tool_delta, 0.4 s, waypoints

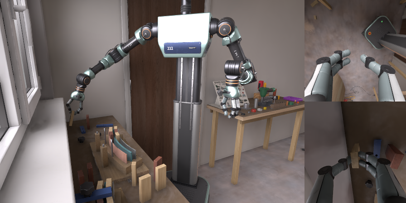R -545 386 1238, -34 93 -15, 84 37 39, 12, tips 0 -15 144, 12 14 147, -12 15 146. L 389 303 920, 0 100 1, -33 -1 94, 23, tips 0 21 145, 12 -19 146, -12 -19 146. Base. Camera 1320, 0 25 97, 100 1 0

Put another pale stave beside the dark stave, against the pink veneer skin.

R468497491498515540488t500514493i500486495m500487495 L500500500500500500501t500501500i500500500m500500500 B500500500
